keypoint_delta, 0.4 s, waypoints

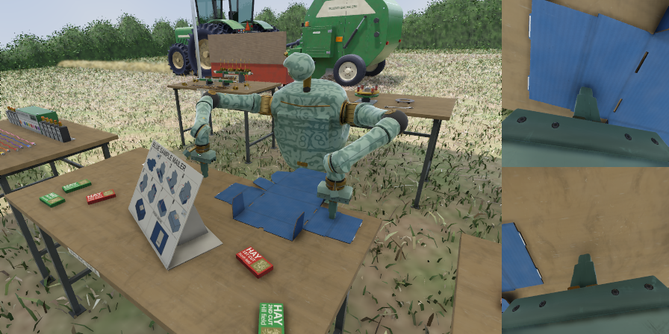R -232 578 1185, -1 100 0, -86 -1 51, 0. L 275 608 873, 0 100 0, -86 0 51, 0. Base. Camera 623, -2 42 91, 100 4 0

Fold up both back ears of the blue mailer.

R526474514510500494503501498 L467506534500499503501499503 B500500500
